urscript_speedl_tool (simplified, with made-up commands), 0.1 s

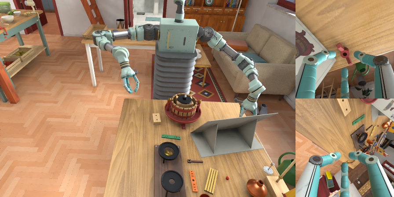R -80 681 963, 30 77 -57, 36 -64 -68, 24, tips 0 -20 146, 17 10 146, -17 10 147. L 708 881 962, 0 100 0, -9 0 100, 51, tips 0 34 146, 29 -17 146, -29 -17 146. Base. Camera 940, 2 61 79, 100 -3 0

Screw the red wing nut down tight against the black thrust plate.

right: speedl(in_tool([0.000, 0.000, 0.000, 0.00, 0.00, 0.00]), a=5)
right: rq_move(212)
right: set_thumb([0.000, 0.000, 0.000])
right: set_index([0.000, 0.000, 0.000])
right: set_middle([0.000, 0.000, 0.000])
left: speedl(in_tool([0.002, 0.000, 0.082, 0.00, 0.00, 0.00]), a=5)
left: rq_move(163)
left: set_thumb([0.000, 0.000, 0.000])
left: set_index([0.000, 0.000, 0.000])
left: set_middle([0.000, 0.000, 0.000])
set_base([0.000, 0.000, 0.00])
